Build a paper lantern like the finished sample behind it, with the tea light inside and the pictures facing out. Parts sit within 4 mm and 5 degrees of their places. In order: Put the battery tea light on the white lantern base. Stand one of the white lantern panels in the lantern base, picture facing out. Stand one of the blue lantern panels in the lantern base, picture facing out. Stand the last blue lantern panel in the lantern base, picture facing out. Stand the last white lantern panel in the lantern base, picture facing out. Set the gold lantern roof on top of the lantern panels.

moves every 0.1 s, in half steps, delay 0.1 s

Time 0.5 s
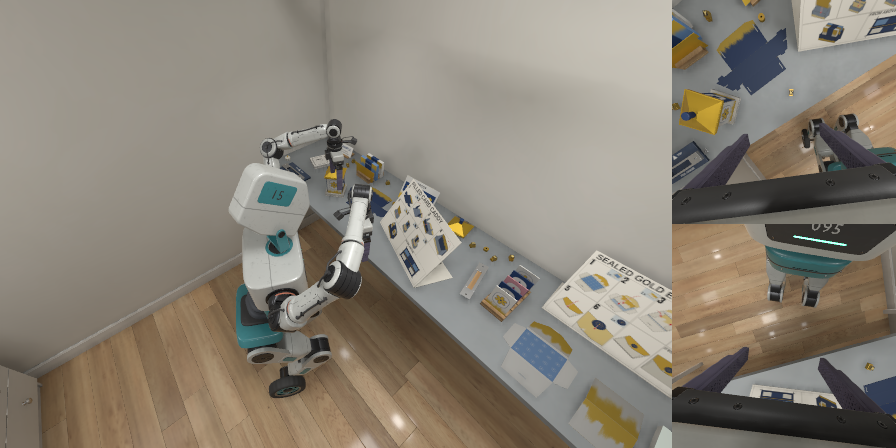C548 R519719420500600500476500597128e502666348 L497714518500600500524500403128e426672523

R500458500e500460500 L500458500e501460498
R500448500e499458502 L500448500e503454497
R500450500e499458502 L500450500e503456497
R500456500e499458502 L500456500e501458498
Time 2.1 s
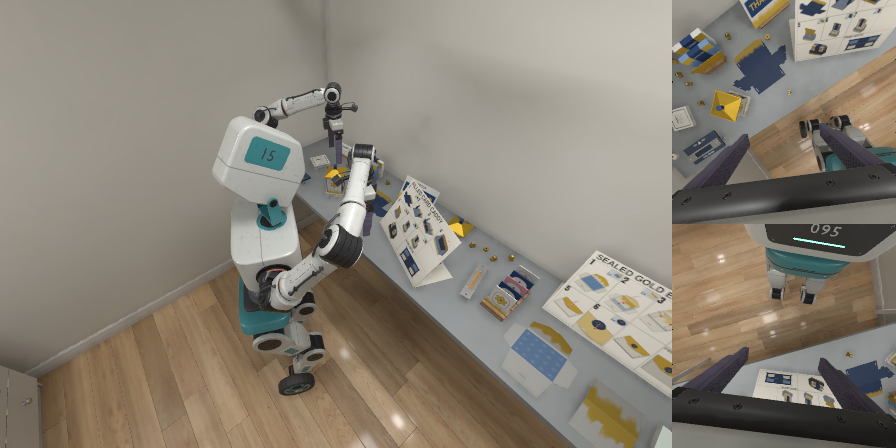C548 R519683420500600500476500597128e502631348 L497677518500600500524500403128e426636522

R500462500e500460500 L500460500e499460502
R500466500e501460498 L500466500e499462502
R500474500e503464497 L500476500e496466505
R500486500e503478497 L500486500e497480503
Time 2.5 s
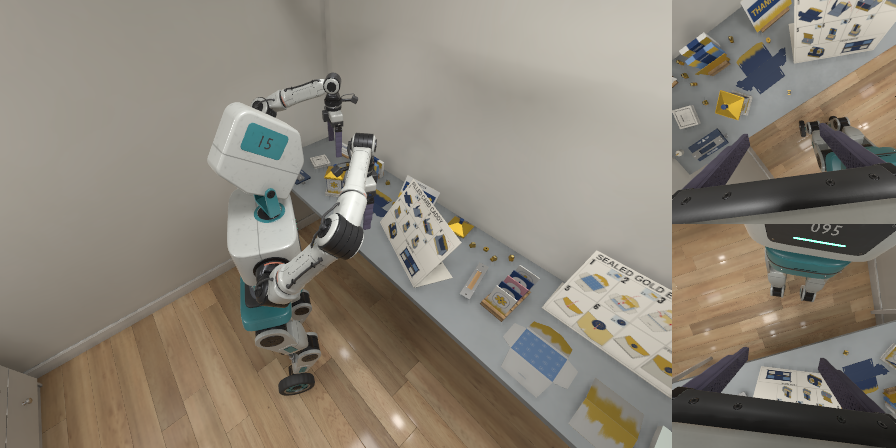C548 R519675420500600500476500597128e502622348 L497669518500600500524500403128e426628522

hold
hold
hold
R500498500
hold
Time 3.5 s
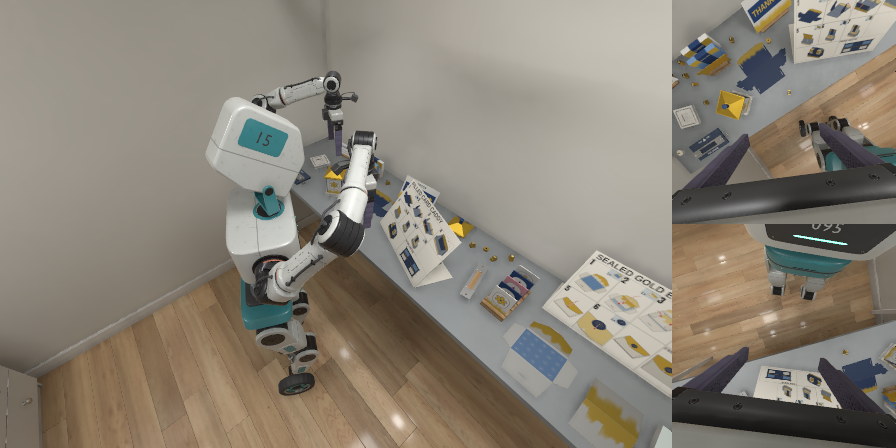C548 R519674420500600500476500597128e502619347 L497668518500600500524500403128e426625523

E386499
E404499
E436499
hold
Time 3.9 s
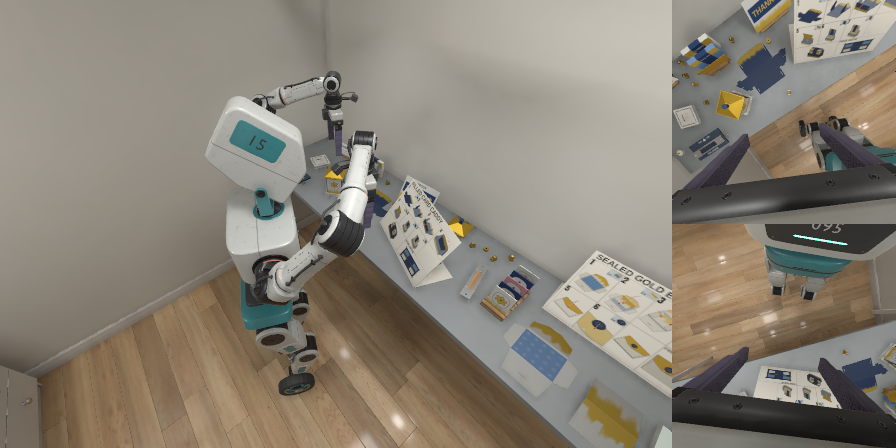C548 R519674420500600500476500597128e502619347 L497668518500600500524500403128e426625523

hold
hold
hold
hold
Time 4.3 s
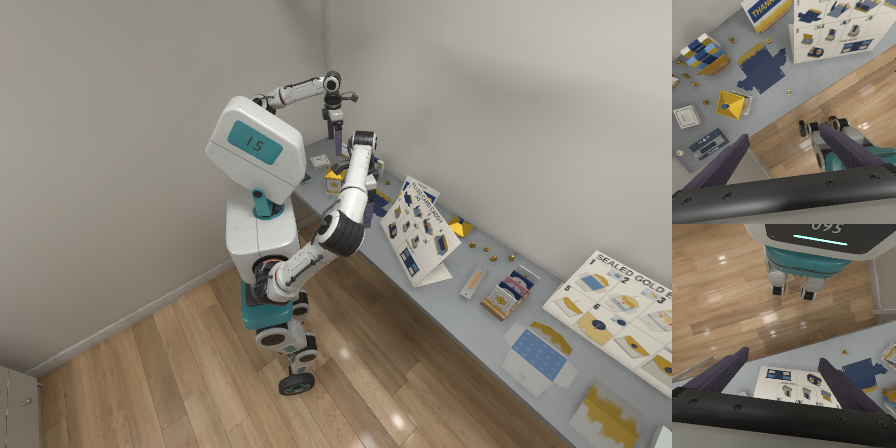C548 R519674420500600500476500597128e502619347 L497668518500600500524500403128e426625523

hold
E501500
E512501
E536501
E568502
E601503
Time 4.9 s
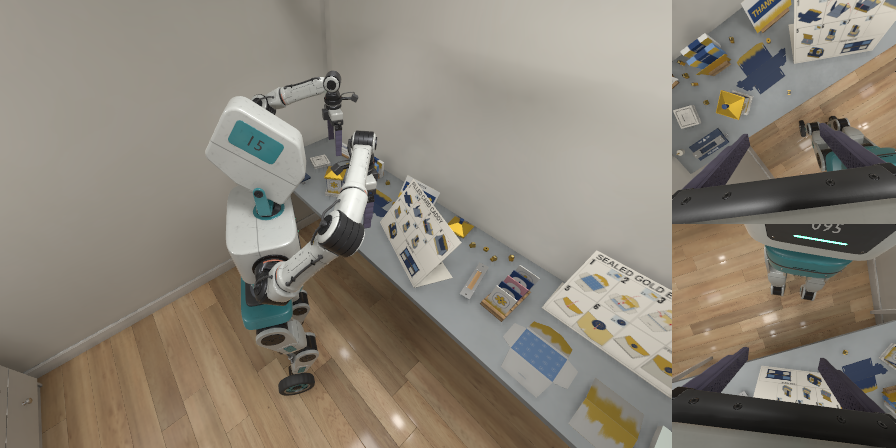C548 R519674420500600500476500597128e502619347 L497668518500600500524500403128e426625523

E627504
E644504
E649504
E643504
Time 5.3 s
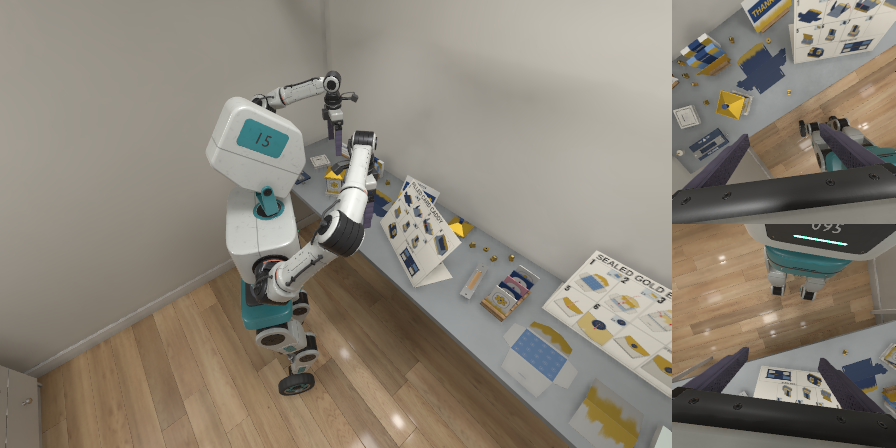C548 R519674420500600500476500597128e502619347 L497668518500600500524500403128e426625523

E625504
E597503
E562502
hold
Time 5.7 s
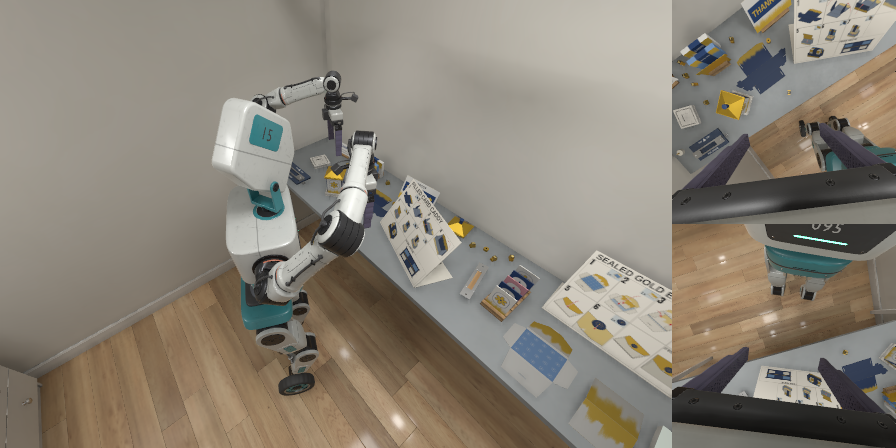C548 R519674420500600500476500597128e502619347 L497668518500600500524500403128e426625523

hold
hold
hold
hold
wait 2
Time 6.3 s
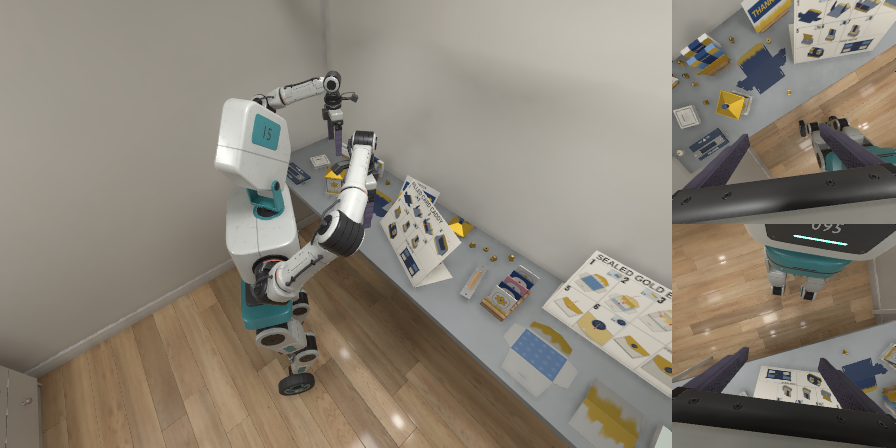C548 R519674420500600500476500597128e502619347 L497668518500600500524500403128e426625523

B500500505
B500500516
B500500530
R499500503 L497500503 B500500543
B500500554
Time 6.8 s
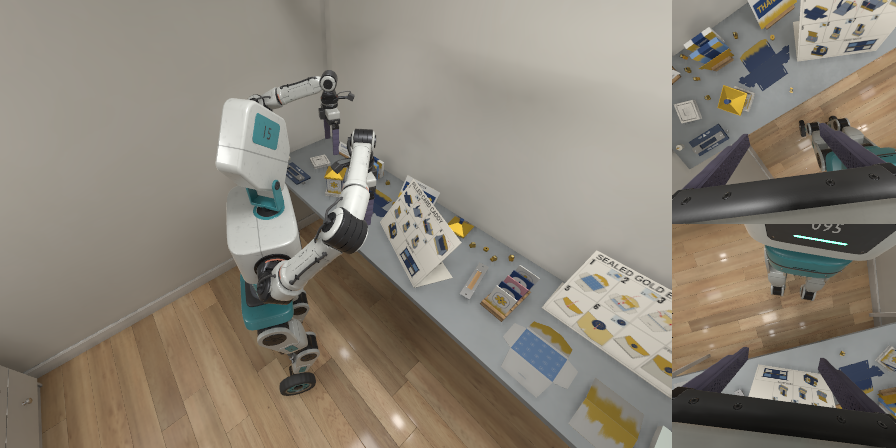C548 R518674424500600500472500596128e505619351 L492668521500600500528500404128e420625522

R499500502 B500500563
L498500500 B500500570
B500500573
B500500573
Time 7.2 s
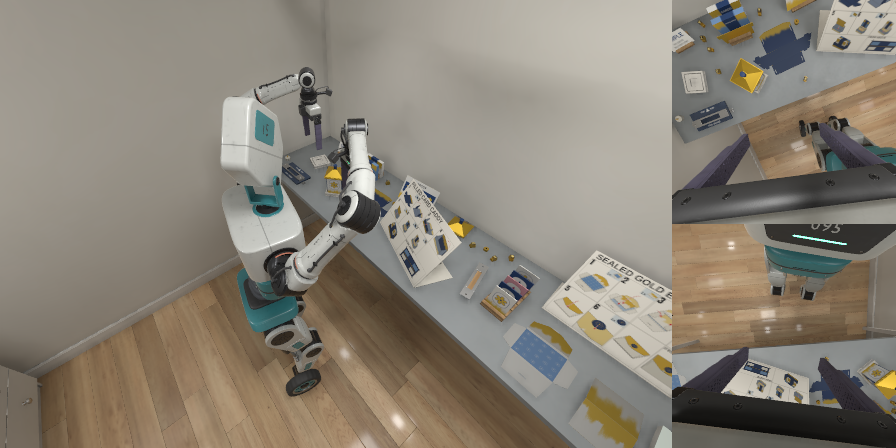C548 R513674441500600500454500589128e514619367 L469668531500600500545500411128e399625519

R500500500 B500500571
B500500565
B500500557
B500500547
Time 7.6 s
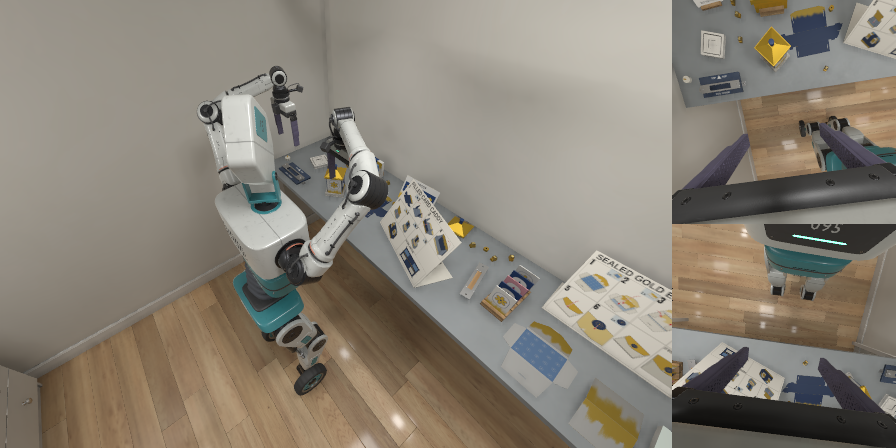C548 R504674458500600500436500577128e520619386 L441668537500600500563500423128e375626511

B500500534
R502500498 L502500500 B500500520
L504500499 B500500508
R502500498 B502500505
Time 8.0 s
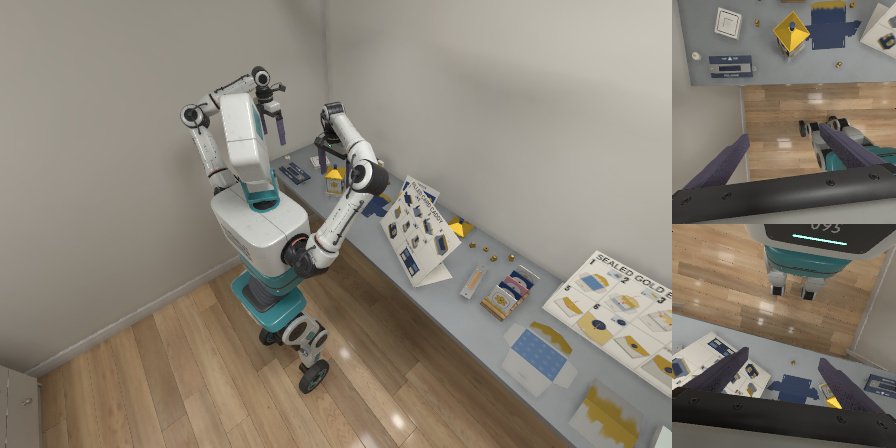C548 R498674467500600500428500570128e522619397 L426668538500600500572499430128e364626504

B505500510
B508500519
B511500527
B514501534
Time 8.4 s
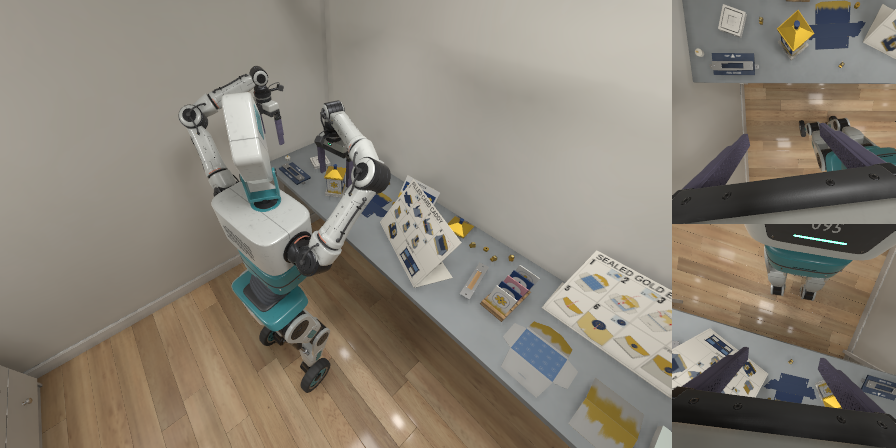C548 R497674470500600500426500567128e523619401 L424668539500600500574500433128e362625503

L500500502 B517501540
R499500502 B520501547
B523501553
L498500499 B525501558
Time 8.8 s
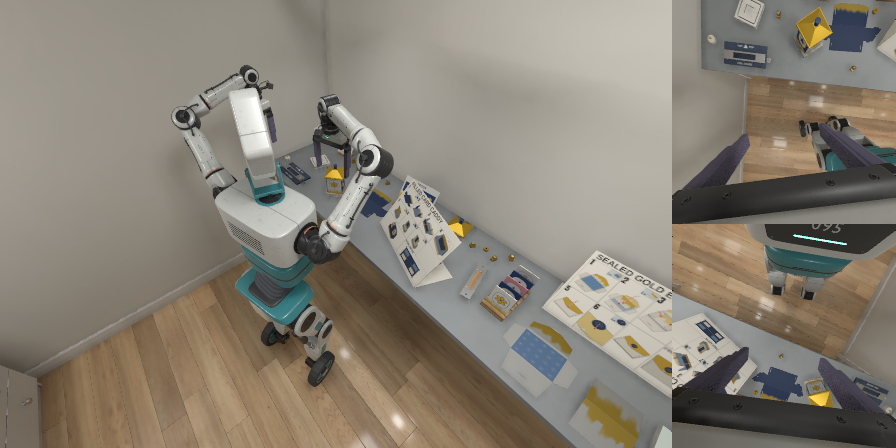C548 R494674483500600500419500558128e528619418 L412668543500600500581500442128e356625501

B526501563
B528502568
R497500501 B530502572
B532502575
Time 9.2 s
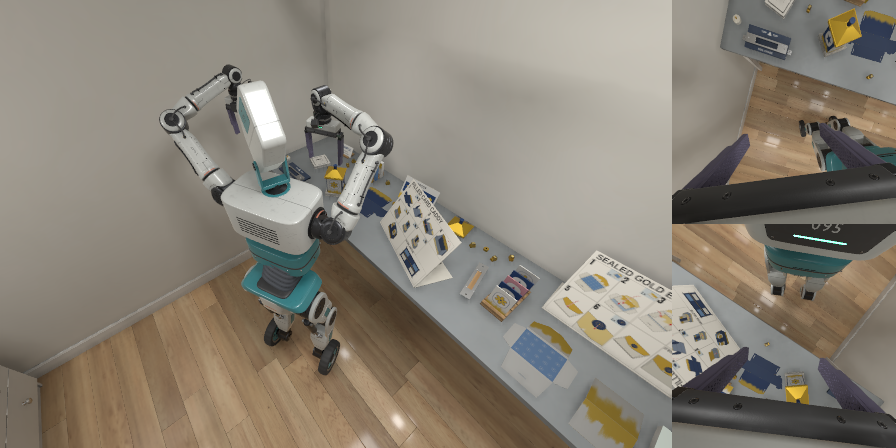C548 R485674503500600500409500542128e531619446 L394668547500600500591500458128e346625494

B533502578
B534503581
B534503582
L497500500 B535503583
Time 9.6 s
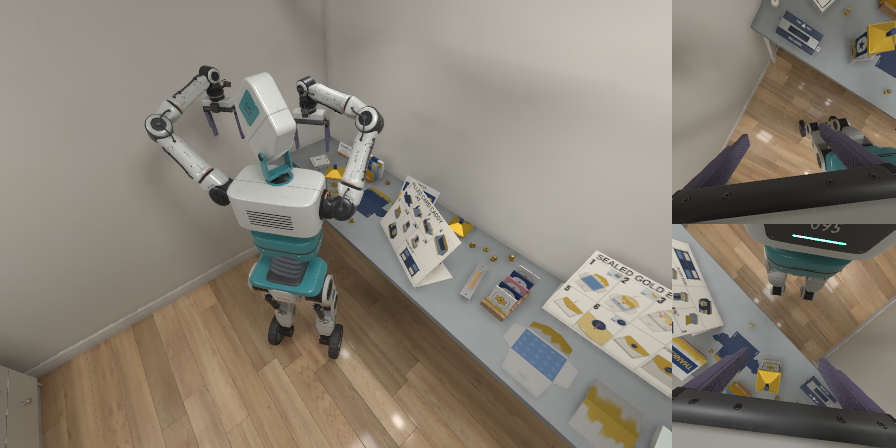C548 R469674526500600500402500519128e527619481 L370668546500600500598500481128e336626484

B535503583
B535502583
B534502582
B534503580
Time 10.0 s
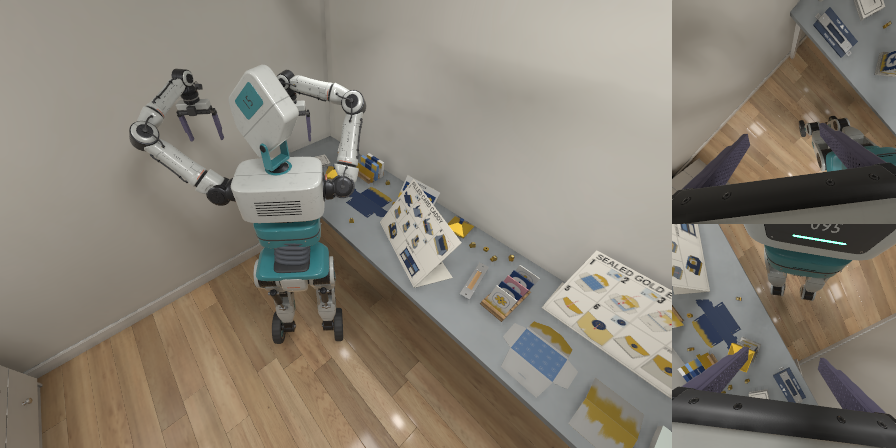C548 R446674545500600500400500494128e514619516 L346668540500600500600500506128e329626471

B533503578
B531502575
B529502571
B528502566
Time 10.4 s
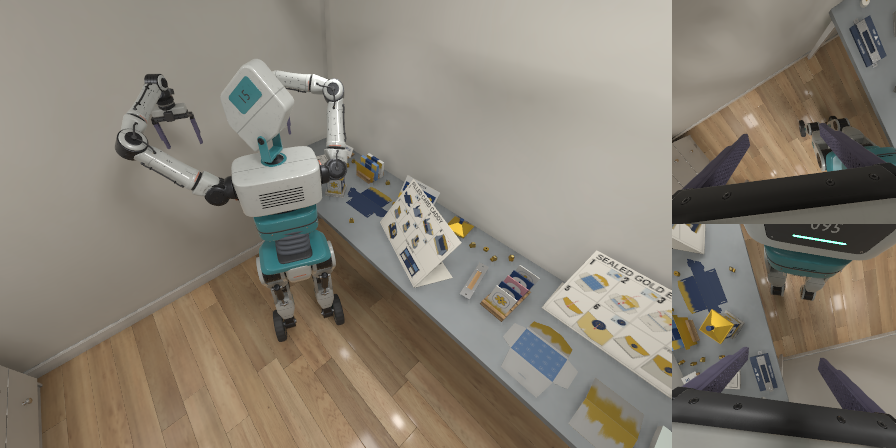C548 R421674557500600500405500470128e494619545 L325668528501600500595499530128e325626457

L500500500 B526501562
B524501557
R502500500 B522501551
B519501545
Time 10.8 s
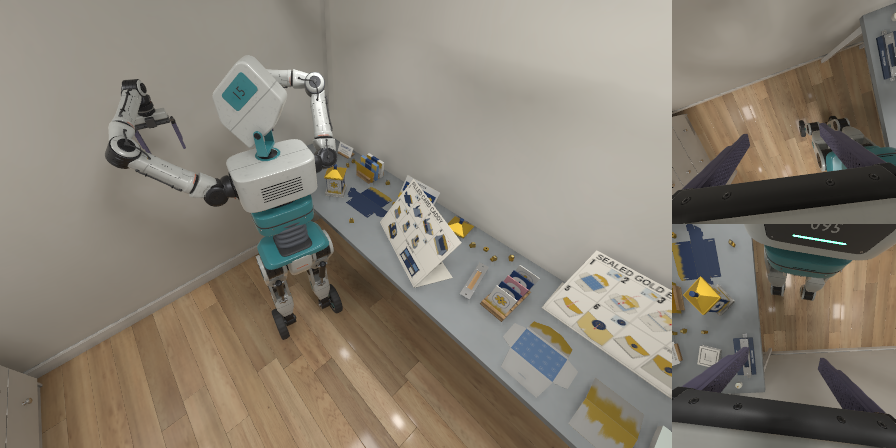C548 R400674562500600500412500452128e474619564 L310669516500600500588500547128e324626446

B516501539
L502500500 B513500532
R502500500 B510500525
L502500502 B508500518
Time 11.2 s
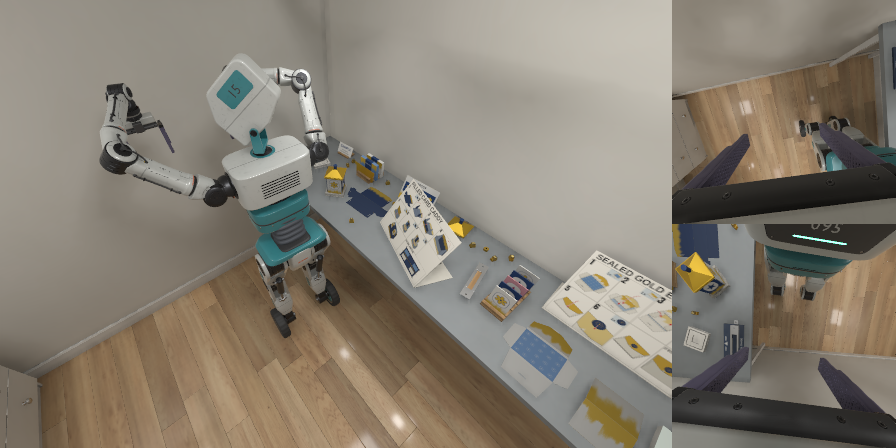C548 R386674563500600500419500442128e459619574 L303669506500600500582500558128e325626438

L502498502 B505500510
L500500502
hold
hold
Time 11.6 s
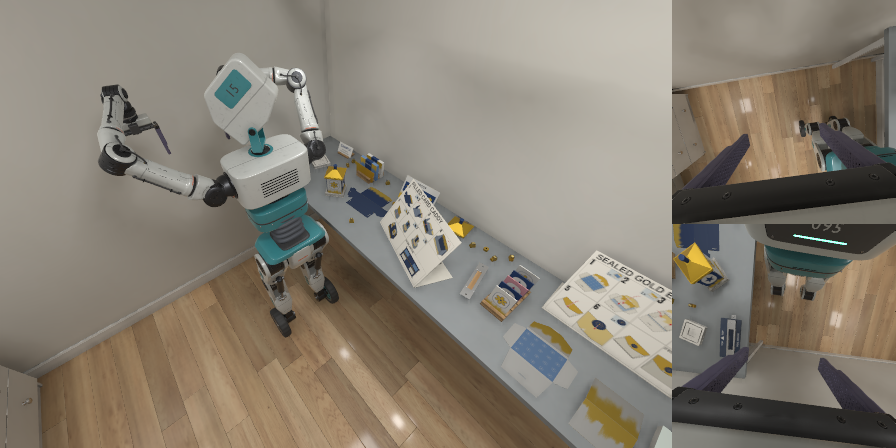C548 R382674564500600500421500439128e455620577 L301669504500600500579500561128e325625437

hold
hold
E496500
E479499
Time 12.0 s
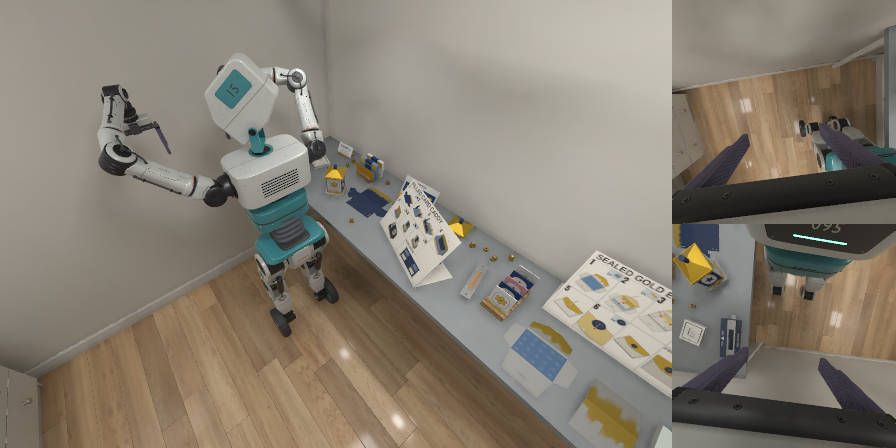C548 R382674564500600500421500439128e455620577 L301669504500600500580500561128e325625437

E449498
E414497
E385497
E369496
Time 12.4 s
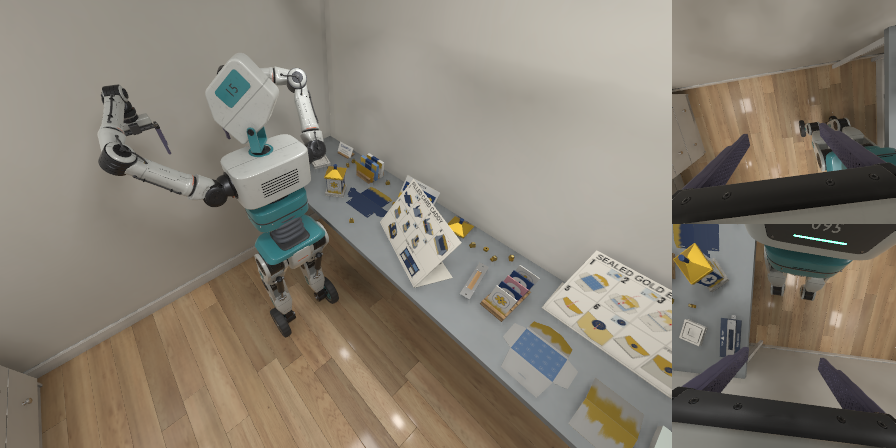C548 R382674564500600500421500439128e455620577 L301668504500600500580500561128e325625437

E367496
E379496
E405497
E441498
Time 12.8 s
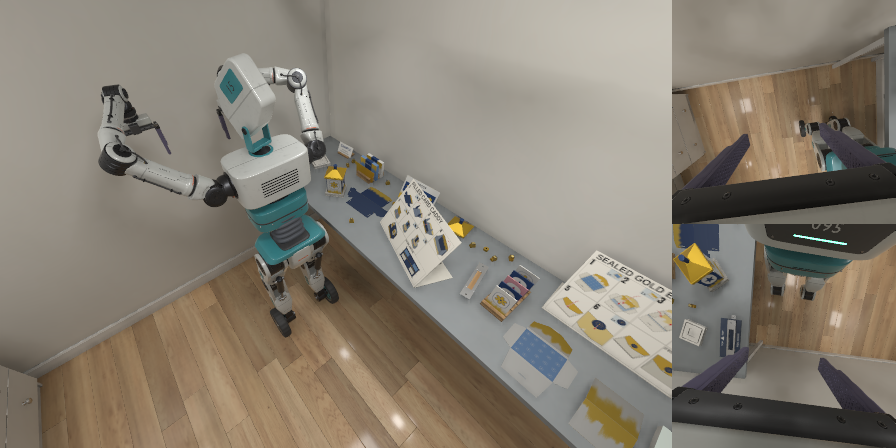C548 R382674564500600500421500439128e455620577 L301668504500600500580500561128e325625437

hold
hold
hold
hold
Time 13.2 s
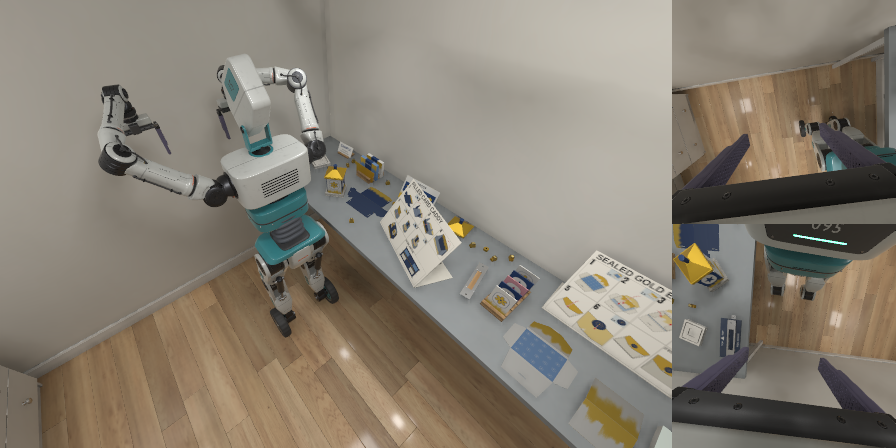C548 R382674564500600500421500439128e455620577 L301668504500600500580500561128e325625437

hold
hold
R505518519502502501460
R512538543503504502460
R516556564503508502460
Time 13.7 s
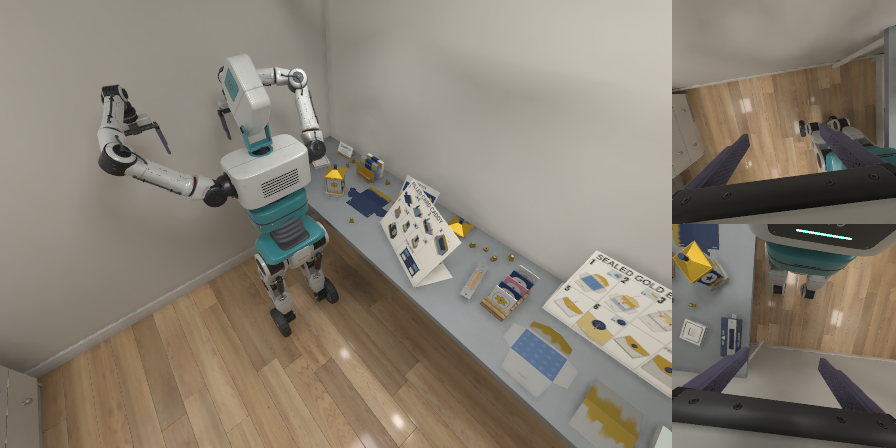C548 R383677566500600501420500440128e456620578 L301669503500600500580500561128e325625437

R519564573503508502500
R521568577505508504460e534526534
R522570579505510504468e535524530
R522570579506510502500
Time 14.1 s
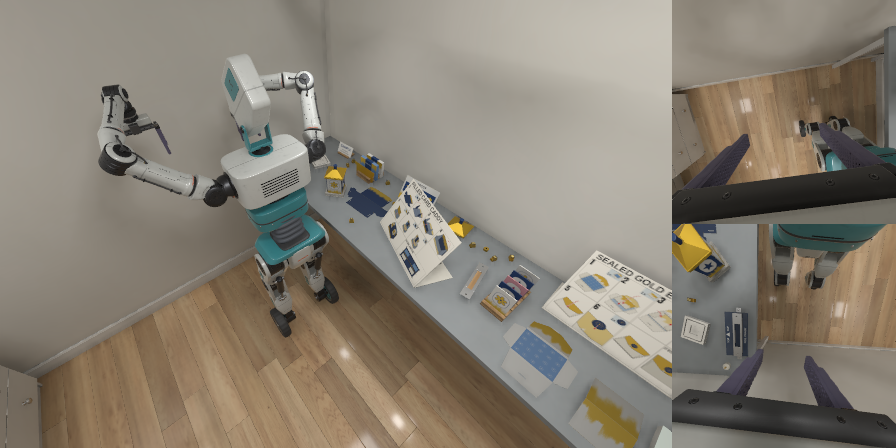C548 R387691582497600504416500445065e463626586 L301669504500600500580500561128e325625437

R522570579506508502500
R519568579506508502500
R519568579506510502500
R522568579506510502500e523530523
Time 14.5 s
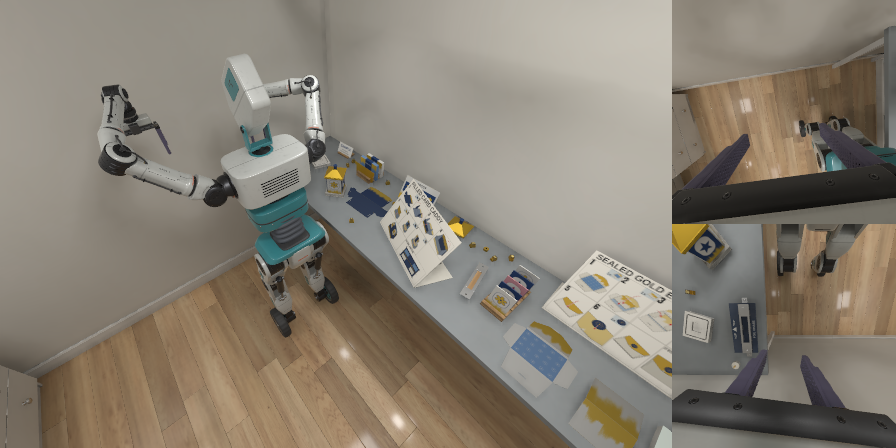C548 R392706600496600507413500451062e469633593 L301668504500600500580500561128e325625437

R522570579506508505500e522530520
R521568577506508505500
R521568577506508502500
R521568580506508502500e512552527
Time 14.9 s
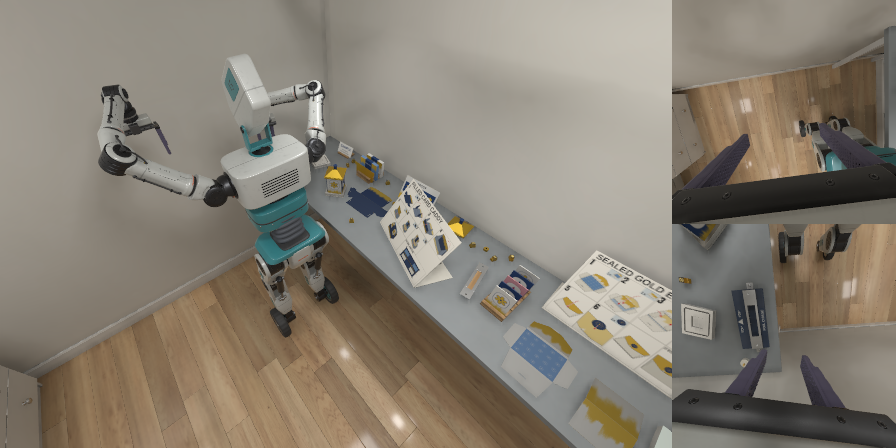C548 R396721617494599512410500457062e473640598 L301668504500600500580500561128e325625437

R521570580506510502500e513554526
R522570579508510503500e511556524
R521568577508508503500e511556521
R521568577506508502500
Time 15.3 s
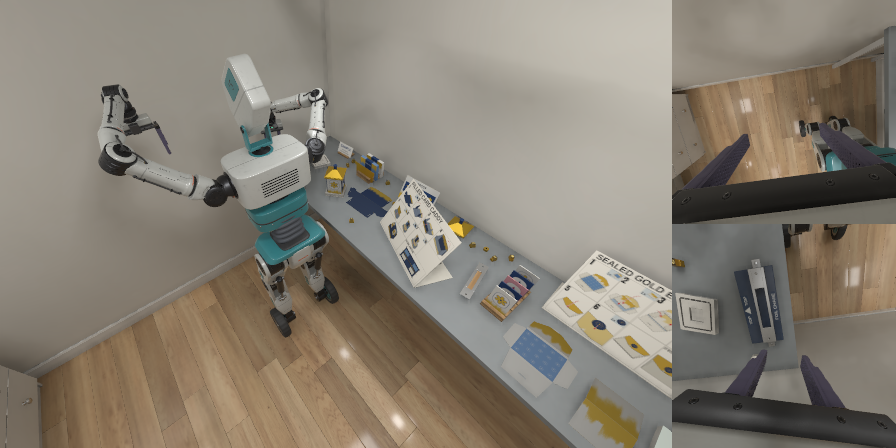C548 R401737634493598516407500463062e476652604 L301668504500600500580500561128e325625437

R521568580506510502500
R521568580508510503500
R522568579509508502500
R521568577507508501500
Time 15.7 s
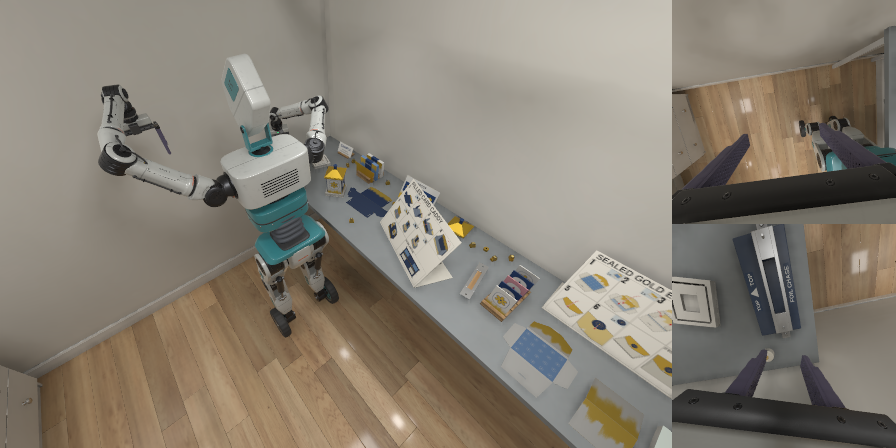C548 R406752651493598520405500470062e475662607 L301668504500600500580500561128e325625437

R517564572506508502500
R514552560506506502500
R512536543504506501500
R505518522
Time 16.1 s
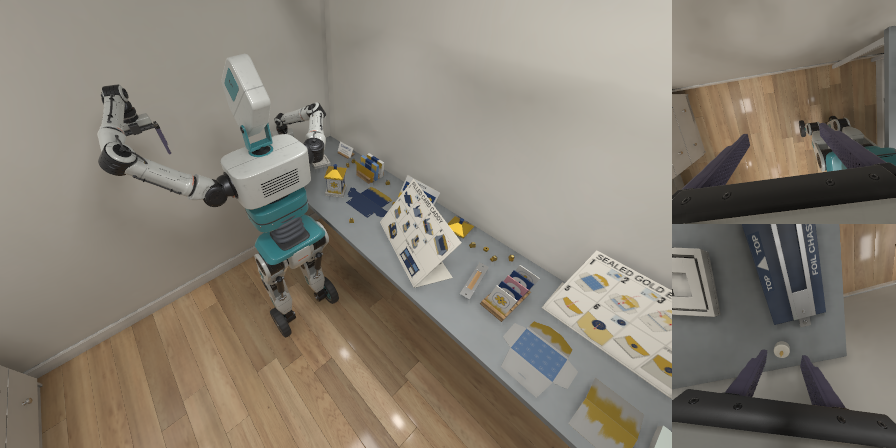C548 R410765666494597524403500475062e471671609 L301668504500600500580500561128e325625437

hold
R497498500502500501500
hold
R500502500
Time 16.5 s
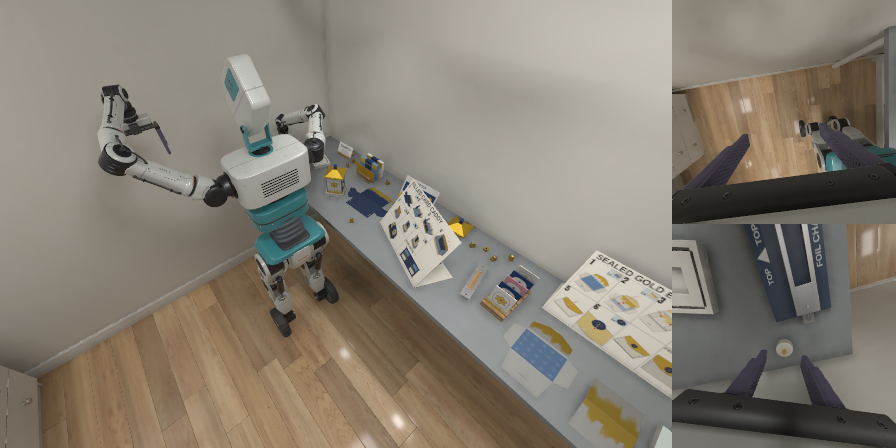C548 R410766668494597525403500476062e470673609 L301668504500600500580500561128e325625437

R499518502
R496534505
R494542508
R495544509
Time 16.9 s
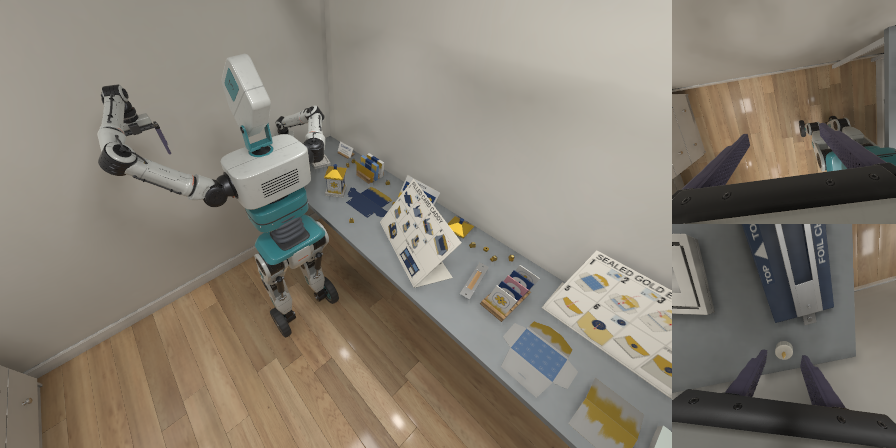C548 R409771668494597525403500476062e469676609 L301668504500600500580500561128e325625437

R497538510
R498530509
R499518504
hold
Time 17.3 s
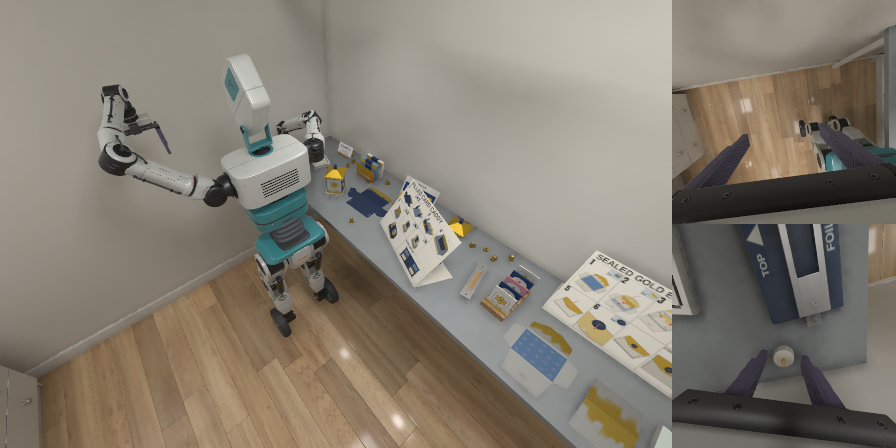C548 R409779670494597525403500476062e465681609 L301668504500600500580500561128e325625437

hold
R500498500502500501471
hold
R500500500500500500500
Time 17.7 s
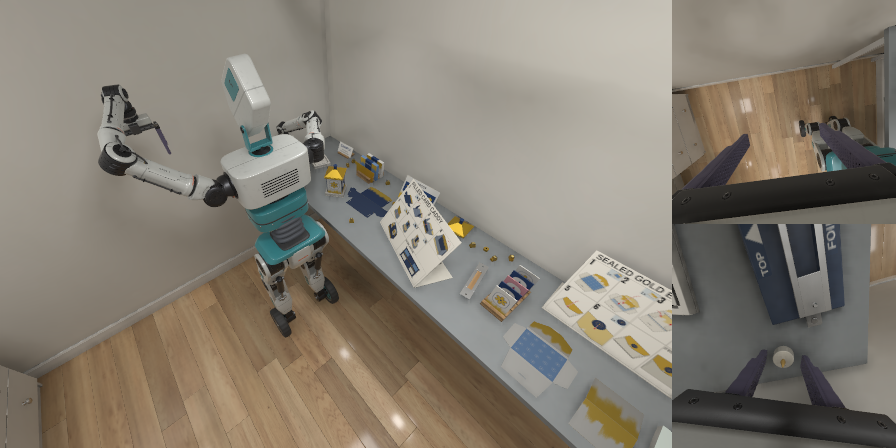C548 R409779670493596526403500476062e465682609 L301668504500600500580500561128e325625437

hold
hold
hold
hold
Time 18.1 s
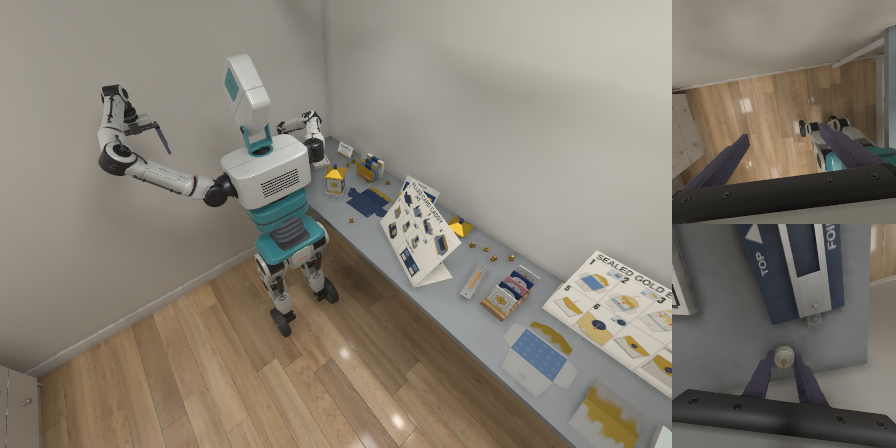C548 R409779670493596526403500476035e465682609 L301668504500600500580500561128e325625437

hold
R500478500500500500497
R500456500
R506442499500506500500e513460500
R515444497500516500500e516460500
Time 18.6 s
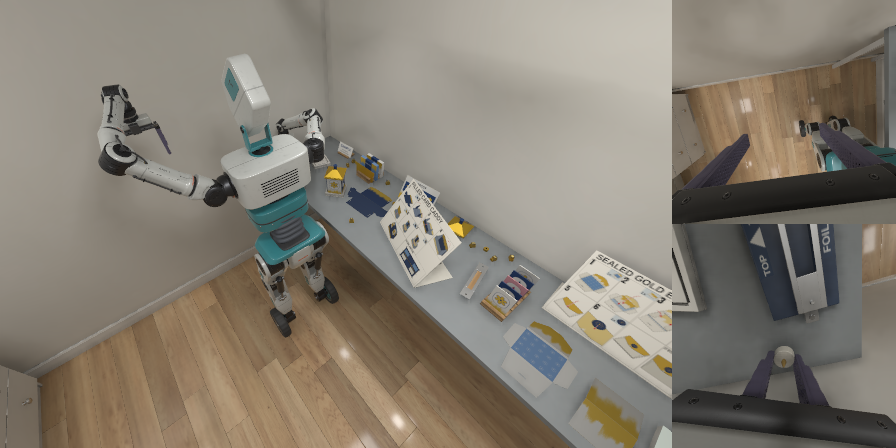C548 R409773670493596526403500476035e467679609 L301668504500600500580500561128e325625437

R535452492500526500500e540472498
R557462486498532499500e555482498
R574472484500534500500e561480497
R582484480500536500500e570486492
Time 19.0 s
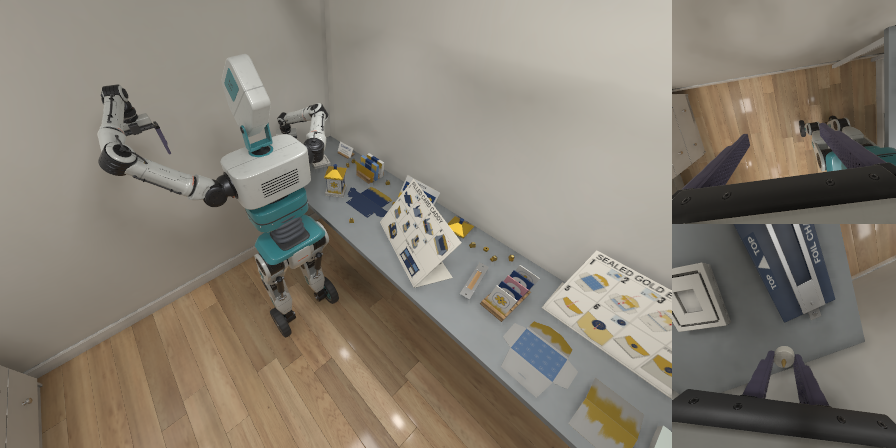C548 R418763668499596527400500496035e474672609 L301668504500600500580500561128e325625437

R590490476498536499500e578502488
R594494477498536499500e576500484
R597500477500536500500
R597502474500534500500e573510478
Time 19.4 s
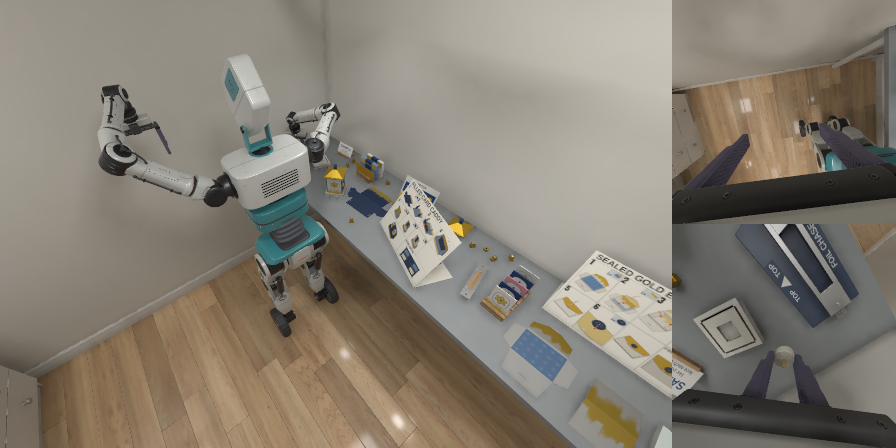C548 R438761663506596526403500523035e491671606 L301668504500600500580500561128e325625437

R594506475498534499500e570522476
R591510478498536499500e560520476
R582518480498536499500e549514477
R568524482500532500500e539510480
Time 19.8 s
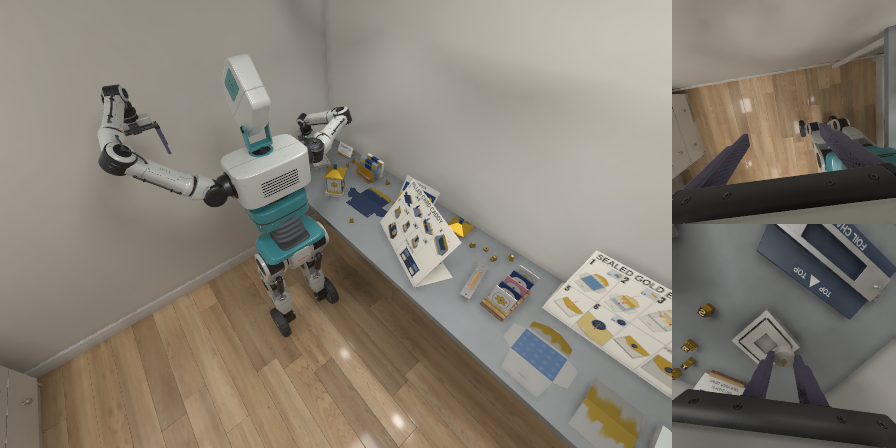C548 R458762658513596524412500548035e506674601 L301668504500600500580500561128e325625437

R546528487500526500500
R526528493498518499500
R510518497498510499500
hold
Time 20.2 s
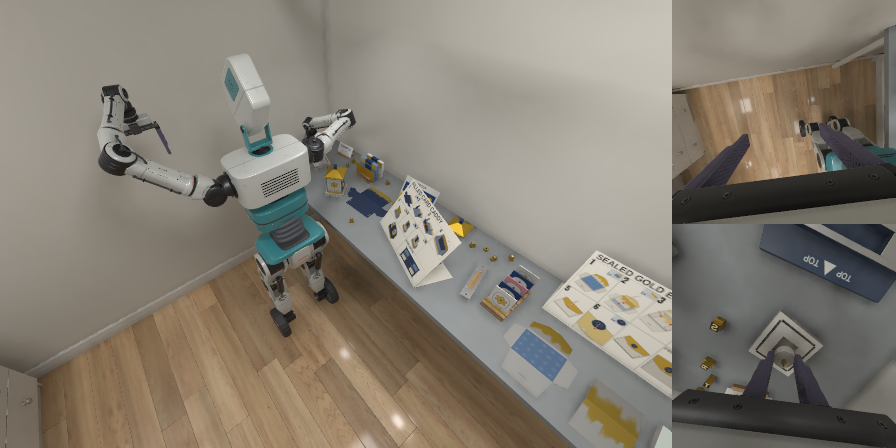C548 R467768656517596521422500563035e511676598 L301668504500600500580500561128e325625437

hold
hold
R500502500
R499506502
R499510502
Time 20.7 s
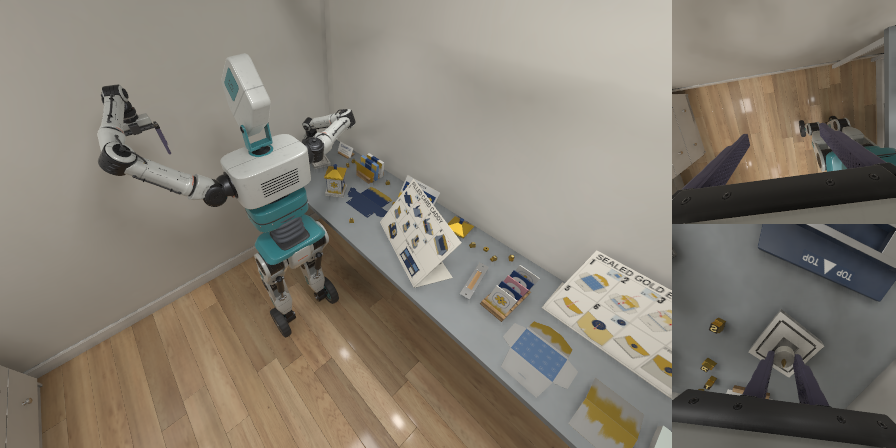C548 R467768656517596521422500563035e511676599 L301668504500600500580500561128e325625437

R500512500
R500512500
R499510502
R499510502
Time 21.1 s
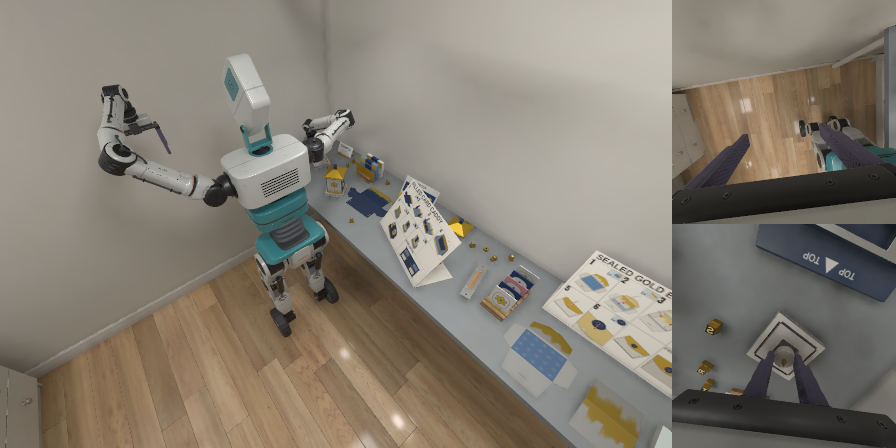C548 R467771656517596521422500563035e510677599 L301668504500600500580500561128e325625437

R502510501
R502510501
R500510500
R500510500
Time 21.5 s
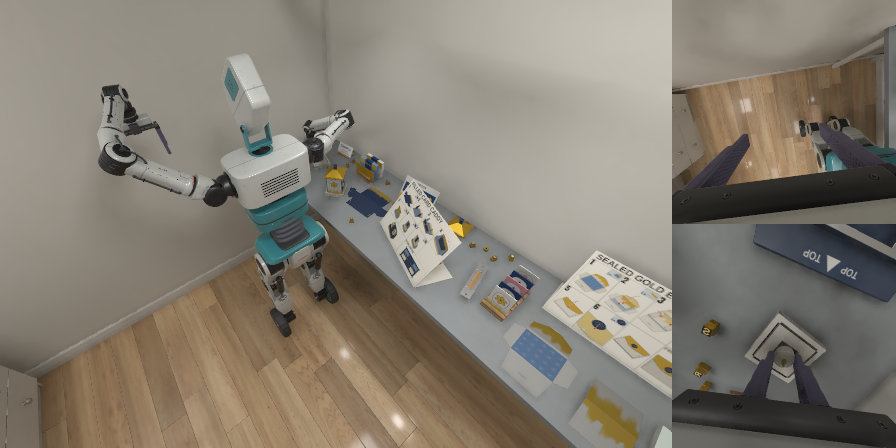C548 R467773656517596521422500563035e509677599 L301668504500600500580500561128e325625437

R500510500
R500508500
hold
hold
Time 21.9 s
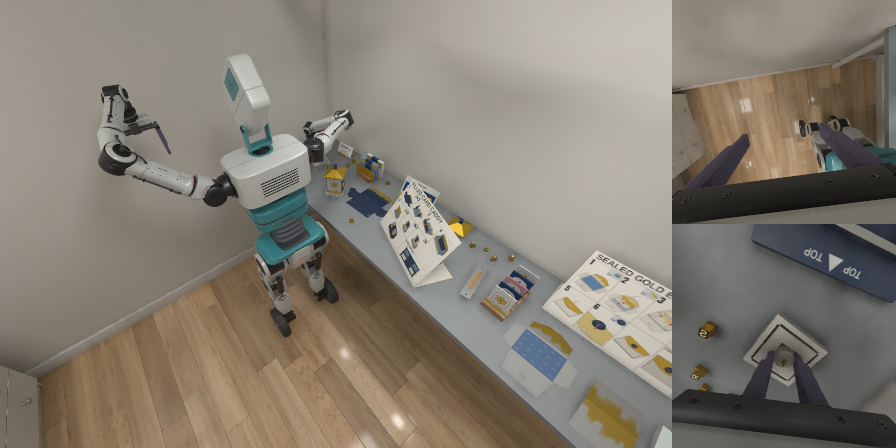C548 R467775656517596521422500563035e509678600 L301668504500600500580500561128e325625437

R500502500500500500517
hold
hold
hold
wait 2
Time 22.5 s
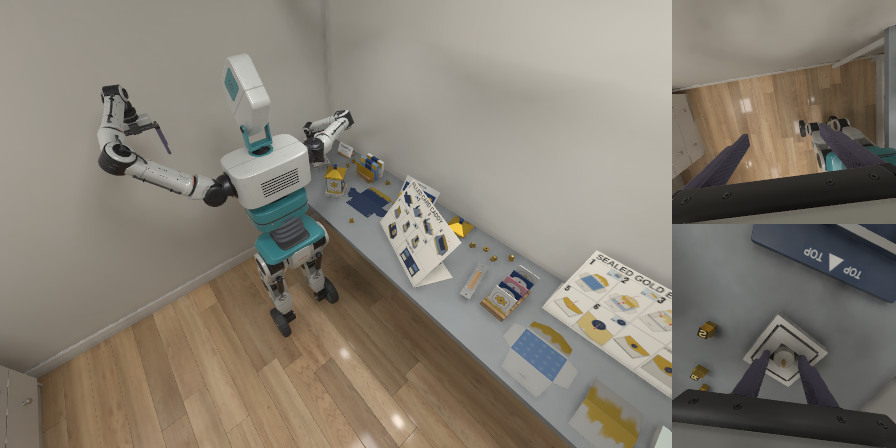C548 R467775656517596521422500563052e509678600 L301669504500600500580500561128e325625437

R497478495
R492456491
R490444490
R490442487499500502500
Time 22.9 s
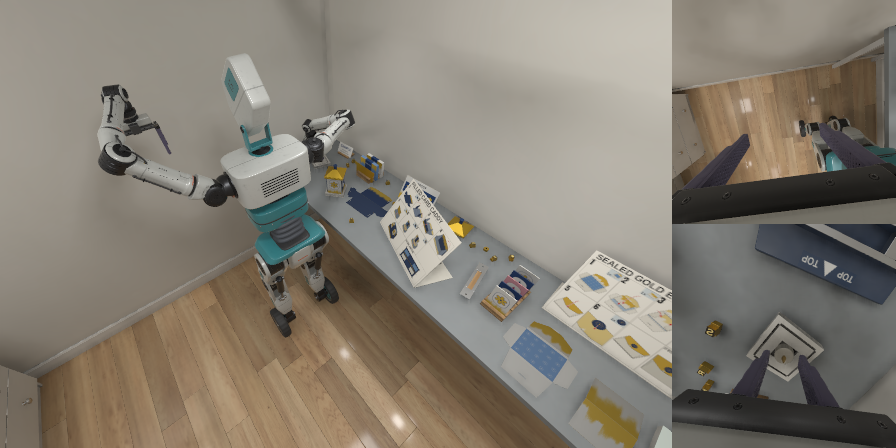C548 R466769655517596521422500563052e510677599 L301668504500600500580500561128e325625437

R483434476495498503500
R478424467493496505500
R473418461492496507500e514480488
R472418455489496507500e509480492
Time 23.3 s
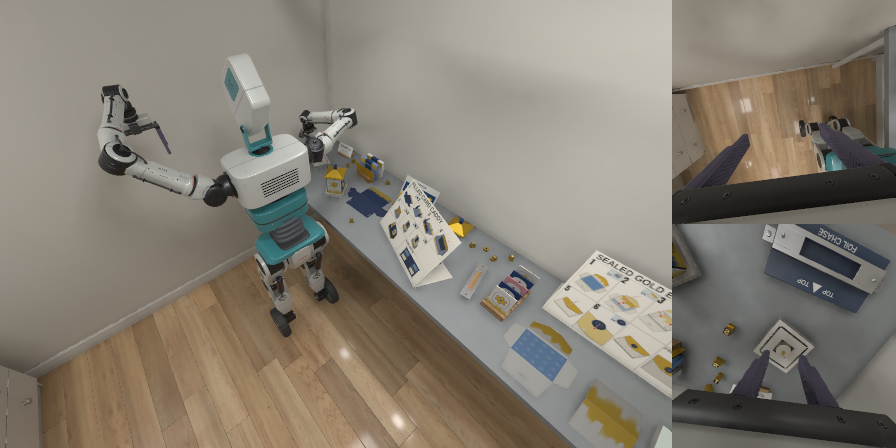C548 R462754649513597518421499561052e514674597 L301668504500600500580500561128e325625437

R470418454491496505500e505480494
R469418452491496505500
R469418452491496505500
R467418454489496507500
